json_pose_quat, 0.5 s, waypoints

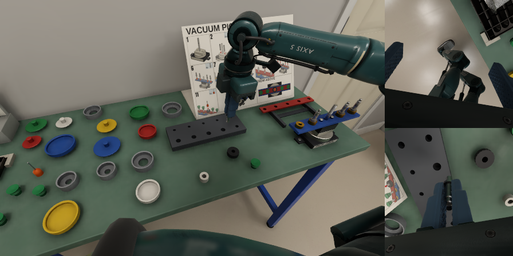R 459 -250 116, 0 1 -100, -100 -1 0, 9. L 252 479 217, 1 0 -100, 70 -71 0, 110. Base. Head -18 45. Camera 107 -25 455, 67 -22 -71, -31 -95 0
{"right": {"position": [0.459, -0.250, 0.116], "rotation": [0.003, -0.710, 0.704, 0.003], "gripper": 0.009}, "left": {"position": [0.252, 0.479, 0.217], "rotation": [0.001, -0.925, -0.379, -0.005], "gripper": 0.110}, "base": [0.000, 0.000, 0.000], "head": [-0.314, 0.787]}

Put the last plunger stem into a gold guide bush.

{"right": {"position": [0.396, -0.386, 0.141], "rotation": [-0.001, -0.711, 0.704, 0.001], "gripper": 0.000}, "head": [-0.313, 0.787]}
